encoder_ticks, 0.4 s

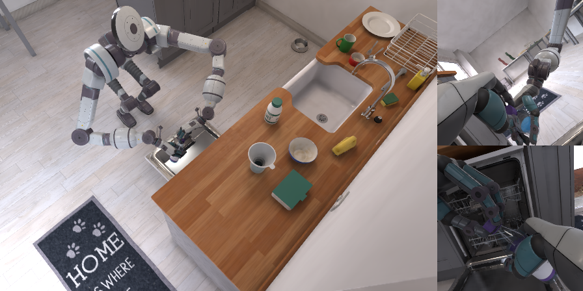R joints 62 45 -40 116 4 -37 98, 795 -110 274, 38 67 -64, 92 -33 20, 10, tips 21 42 150, 30 79 153, 6 67 152. L joints 138 34 -116 93 0 32 71, 777 -90 382, 2 -54 -84, 12 84 -53, 21, tips 24 -34 154, 30 -76 154, 5 -76 154. Torso joints 82. Base. Camera 1587 -725 2147, -30 38 -87, 72 69 5
2754,2563,1591,3368,2096,1625,3164,10,21,42,150,30,79,153,6,67,152,3619,2432,734,3110,2048,2411,2860,21,24,-34,154,30,-76,154,5,-76,154,82,0,0,2048

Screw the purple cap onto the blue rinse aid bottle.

2818,2610,1535,3361,2214,1646,3114,0,24,61,145,30,68,150,7,63,150,3631,2390,730,3042,1994,2560,2764,5,24,-55,148,30,-64,150,6,-70,152,81,0,0,2048
